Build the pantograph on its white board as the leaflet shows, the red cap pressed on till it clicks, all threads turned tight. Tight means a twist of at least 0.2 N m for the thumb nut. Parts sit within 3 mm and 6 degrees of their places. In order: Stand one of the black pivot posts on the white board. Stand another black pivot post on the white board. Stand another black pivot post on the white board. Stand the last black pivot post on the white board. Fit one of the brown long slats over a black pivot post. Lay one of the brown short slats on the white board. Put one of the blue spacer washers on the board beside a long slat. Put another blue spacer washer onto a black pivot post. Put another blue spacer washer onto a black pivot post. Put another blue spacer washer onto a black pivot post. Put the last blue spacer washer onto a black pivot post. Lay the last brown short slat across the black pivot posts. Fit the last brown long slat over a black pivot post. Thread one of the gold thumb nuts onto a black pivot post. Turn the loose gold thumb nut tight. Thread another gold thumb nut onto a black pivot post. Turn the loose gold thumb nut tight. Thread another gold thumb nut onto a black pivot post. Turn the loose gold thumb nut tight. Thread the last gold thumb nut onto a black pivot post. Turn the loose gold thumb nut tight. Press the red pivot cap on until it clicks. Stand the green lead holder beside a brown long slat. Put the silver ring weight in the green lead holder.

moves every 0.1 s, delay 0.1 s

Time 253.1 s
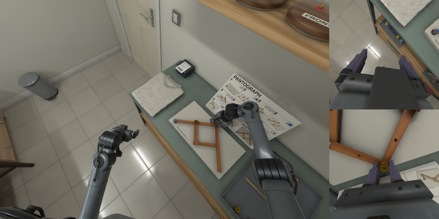C565 R588706319500600500454500589034e590621247 L447680302509588546598502478094e426648189

R500499500500496500500
R500499500500477500500
R500500501500456500500
R500500500500447500500
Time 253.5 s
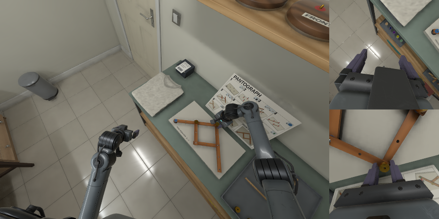C565 R588706319500600500441500581034e591621247 L447680302509588546598502478094e426648189

R500499500500446500500
R500500500500445500500
R500500500500445500500
R500500500500446500500
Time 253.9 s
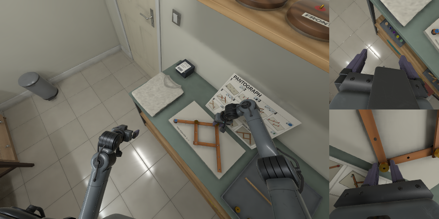C565 R588706319500600500401500511034e593617249 L447680302509588546598502478094e426648189

R500500500500446500500
R500500500500446500500
R500500500500446500500
R500500500500445500500
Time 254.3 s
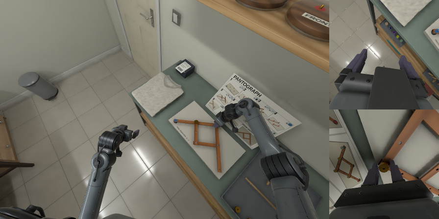C565 R588706319500600500425500434034e595614250 L447680302509588546598502478094e426648189

R500499500500445500500
R500499500500446500500
R500500501500446500500
R500500500500446500500
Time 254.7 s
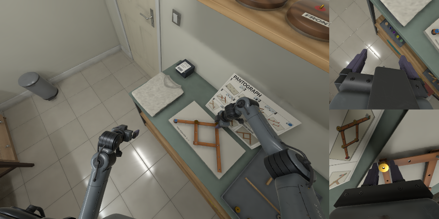C565 R588706319500600500499500400034e596610252 L447680302509588546598502478094e426648189

R500500500500446500500
R500500500500445499500
R500500501500445500500
R500500500500446500500
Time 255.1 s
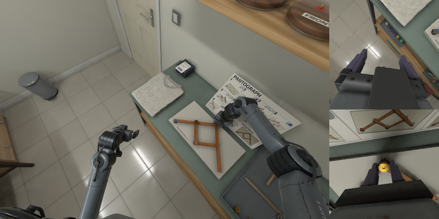C565 R588706319500600500573500432034e597606254 L447680302509588546598502478094e426648189

R500500500500446500500
R500500500500446500500
R500500500500446500500
R500499500500445500500
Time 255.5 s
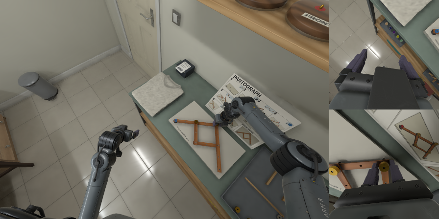C565 R588706320500600500600500508034e597602256 L447680302509588546598502478094e426648189

R500499500500445500500
R500500500500446500500
R500500500500450500500
R500500500500469500500
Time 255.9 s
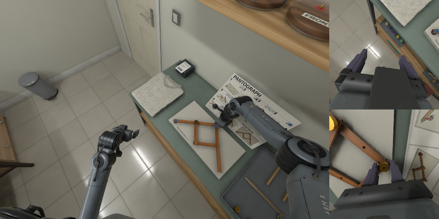C565 R588706319500600500560500580034e598598258 L447680302509588546598502478094e426648189

R500500500500489500500
R500500500
R500500500500500500466
hold
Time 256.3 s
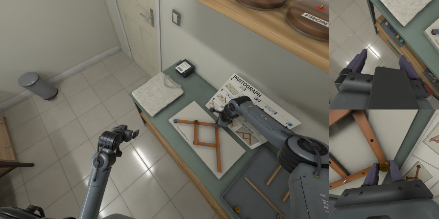C565 R588706319500600500536500593034e598596258 L447680302509588546598502478094e426648189

hold
hold
hold
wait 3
R500500500500522500500
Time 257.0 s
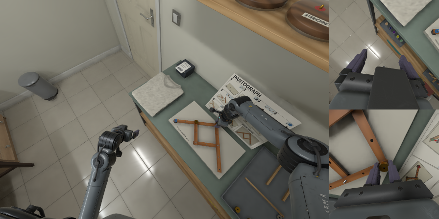C565 R588706319500600500536500593026e598596258 L447680302509588546598502478094e426648189

R500500500500544501500
R500500500500551501500
R500500500500552500500
R500500500500552500500
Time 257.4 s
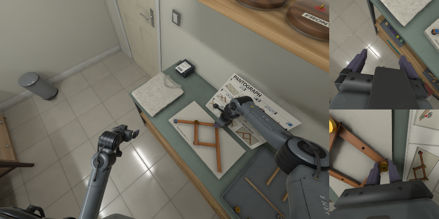C565 R588706320500600500578500563026e598599257 L447680302509588546598502478094e426648189

R500500500500551500500
R500500500500551500500
R500500500500552500500
R500500500500552500500
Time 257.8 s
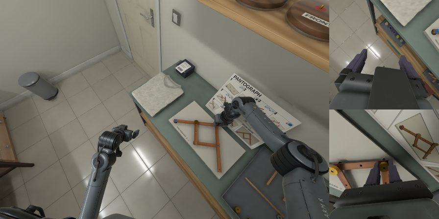C565 R588706320500600500599500489026e597603255 L447680302509588546598502478094e426648189

R500500500500551500500
R500500500500551500500
R500500500500552500500
R500500499500552500500
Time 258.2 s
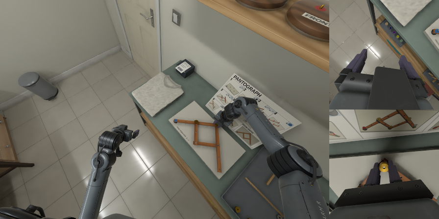C565 R588706320500600500562500421026e597607253 L447680302509588546598502478094e426648189

R500500499500551500500
R500500499499551500500
R500501499499552501500
R500501499500552501500
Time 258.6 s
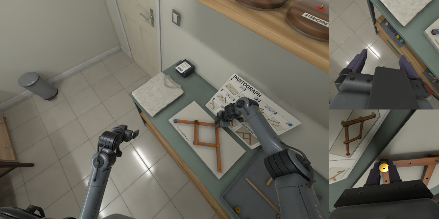C565 R588706320500600500488500401026e596611251 L447680302509588546598502478094e426648189

R500500499500551500500
R500500499499551500500
R500500499499552500500
R500500499500552501500
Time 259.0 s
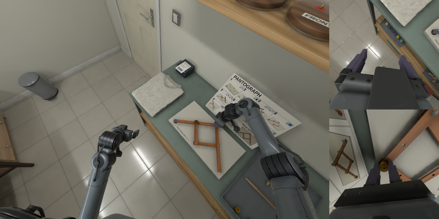C565 R588706320500600500421500439026e594615250 L447680302509588546598502478094e426648189

R499500500500551500500
R500500501500551500500
R500500501501550500500
R500500500501542500500e500504497
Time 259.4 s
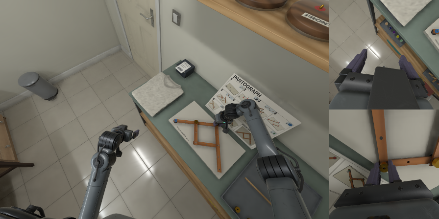C565 R588706319500600500401500513024e592618249 L447680302509588546598502478094e426648189

R500500500500531500500
R500500500500518500500
hold
hold
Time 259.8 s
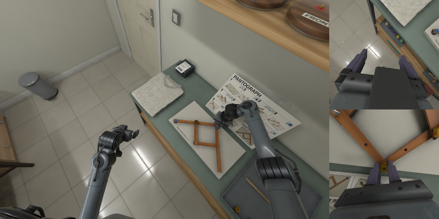C565 R588706319500600500417500556025e592619248 L447680302509588546598502478094e426648189

R501500500500501500510
hold
hold
hold
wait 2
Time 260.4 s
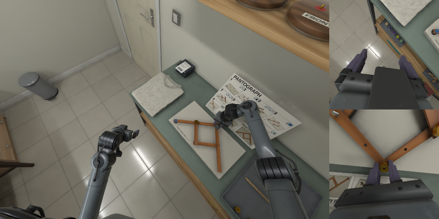C565 R588706319500600500418500557034e592619248 L447680302509588546598502478094e426648189

hold
hold
R499490500500501500500
R500479499500502500500
R502476492501502500500e515496493
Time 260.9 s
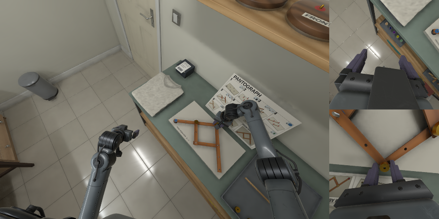C565 R588705319500600500418500558034e592619247 L447680302509588546598502478094e426648189

R502479483500502500500e529486488
R502483472499502500500e538478484
R504489459499502501500e541482472
R504495448499503501500e540486462
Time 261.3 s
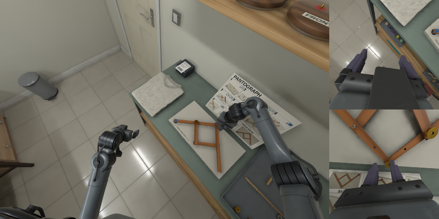C565 R589695313501600501420500560034e604614242 L447679302509588546598502478094e427648189

R503499443499503501500e538484460
R503501444499503501500e535478462
R504501445499503501500e530477462
R504500445500503501500e525481460
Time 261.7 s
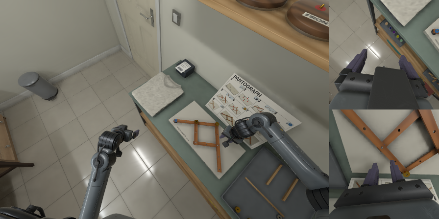C565 R591694289501600500423500564034e620606226 L447679302509588546598502478094e427648189

R504501444500502501500
R504501444500502500500
R504500446500503500500
R504500446499503501500
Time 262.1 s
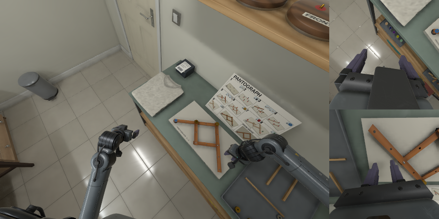C565 R593694265501600501425500567034e630599207 L447679302509588546598502478094e427648189

R504500446499503501500
R504500446500503500500
R504500446500502500500
R504500446500502500500
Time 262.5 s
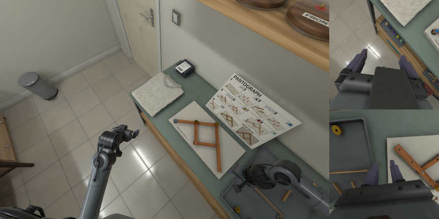C565 R594694241500600500429500570034e634588190 L447679302509588546598502478094e427648189

R505500446500503500500
R504501447500503501500
R504503450500503501500
R503505456500503500500
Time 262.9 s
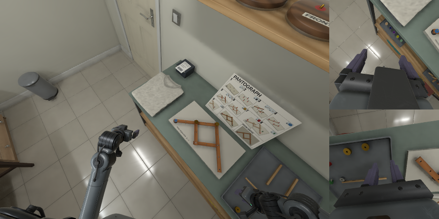C565 R596694217500600500432500573034e635573177 L447679302509588546598502478094e427648189

R503510466500502500500
R502512477500502500500
R501510488
R500507496
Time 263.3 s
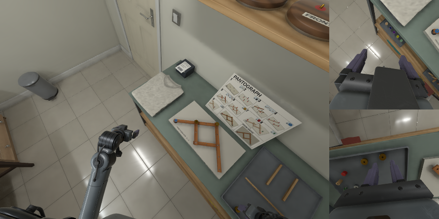C565 R598698201500600500434500575034e635567173 L447679302509588546598502478094e426648189

R500504499
hold
hold
R500500501
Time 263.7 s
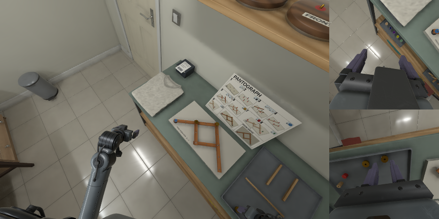C565 R598700200500600500435500576034e635568173 L447679302509588546598502478094e426648189

hold
hold
R500513501
R500526502
R499527502
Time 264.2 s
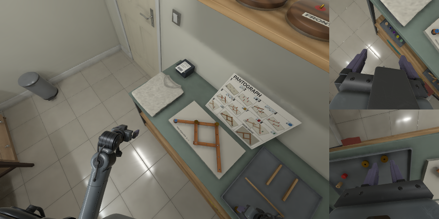C565 R598702200500600500435500576034e635570174 L447679302509588546598502478094e426648189

R500522500 L500500500
R500516499
R500510500
R500505500
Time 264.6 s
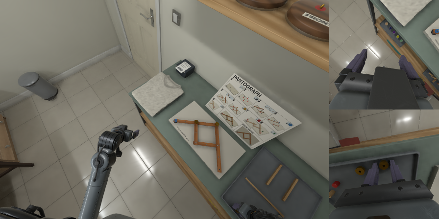C565 R598712201500600500435500576034e635579176 L447679302509588546598502478094e426648189

R501502500
R500501500
hold
hold
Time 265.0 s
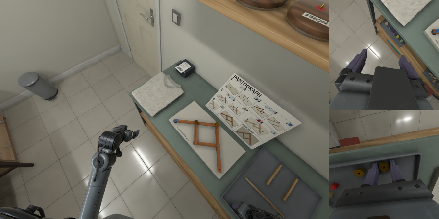C565 R598714201500600500435500576034e634580177 L447679302509588546598502478094e426648189

R500500500500500500466
hold
hold
hold
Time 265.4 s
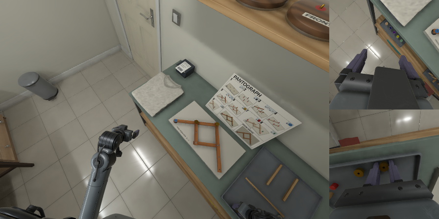C565 R598714201500600500435501576025e634581177 L447679302509588546598502478094e426648189

hold
hold
R500490500
R500480500500499500500
R501470501500493500500
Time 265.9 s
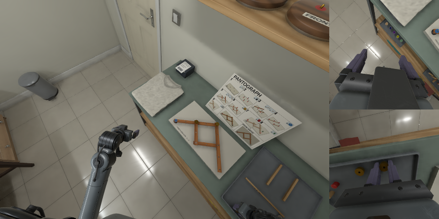C565 R597711201500600500434500576024e635579176 L447679302509588546598502478094e426648189

R499464504500486500500
R491467516500483500500
R484475529500483501500
R479485538500482501500
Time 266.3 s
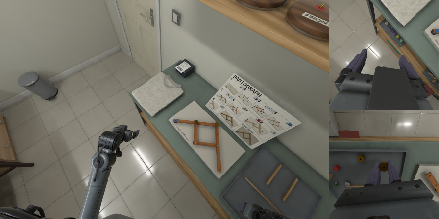C565 R595697206500600500420500560024e635569174 L447680302509588546598502478094e426648189

R477494541500482500500
R477498542500483499500
R477500542500483499500
R477500543500483500500e494541536
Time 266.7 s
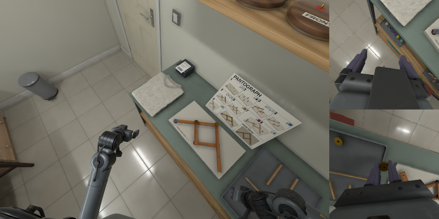C565 R585694223500600501407500537024e635581181 L447679302509588546598502478094e426648189

R477500543499483500500
R478500542499482500500
R477500542500482500500
R477500542500483500500e484523545
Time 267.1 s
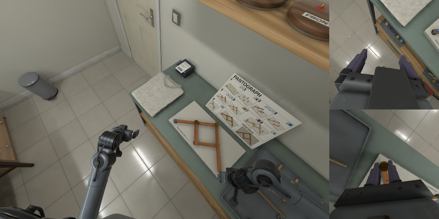C565 R575694242499600500401500510024e631598198 L447679302508588546598502478094e426648189

R476500542500483500500e484511551
R477500542500483500500e484500554
R478500542500483500500e482493554
R477500541500483500500e480488553
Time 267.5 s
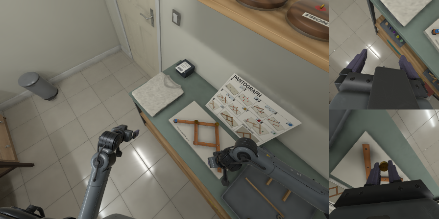C565 R565694261500600500401500484024e624604220 L447679302508588546598502478094e426648189

R477500541501483500500e478484551
R479499540501483500500e477485544
R481499536500483500500e476492535
R484500530500484500500
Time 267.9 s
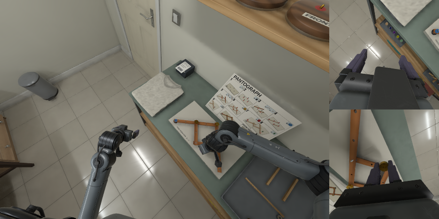C565 R555694279500600500409500459024e614598242 L447679302508588546598502478094e426648189

R487501522500486500500
R492500514501490500500
R496500508501491500500
R498500503500477500500
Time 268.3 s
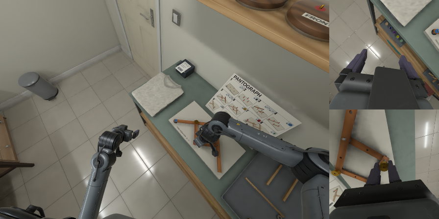C565 R550694287500600500419500442024e607598250 L447680302509588546598502478094e426648189

R499500501500459500500
R500500500500451500500e499489506
R501500500500450500500
R501500500500450500500
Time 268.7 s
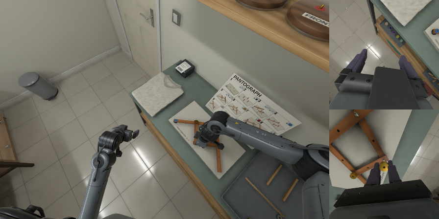C565 R550694288500600500467500406024e606595252 L447680302509588546598502478094e426648189

R500500500500450500500
R499500500500450500500
R499499500500450500500
R500499500500450500500
